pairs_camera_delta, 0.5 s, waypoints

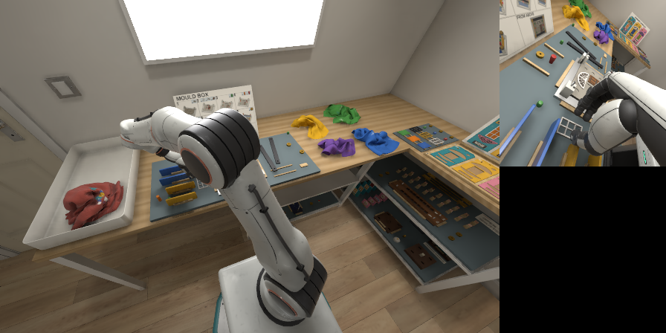R -227 31 769, 0 68 73, 96 -21 20, 29, tips 21 41 177, 34 92 178, 9 92 178, -14 57 94, -30 55 85. Base. Camera 669, 0 -68 -74

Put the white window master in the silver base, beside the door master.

position x=+4 y=+23 z=+34 rotation rx=+0.2 ry=-2.2 rz=-2.0 grip=+1 thumb thumb_x=+0 thumb_y=+0 thumb_z=+0 index index_x=+0 index_y=+0 index_z=+0 middle middle_x=+0 middle_y=+0 middle_z=+0 ring ring_x=+0 ring_y=+0 ring_z=+0 little little_x=+0 little_y=+0 little_z=+0 | base forward=+0 left=+0 turn_left=+0.0
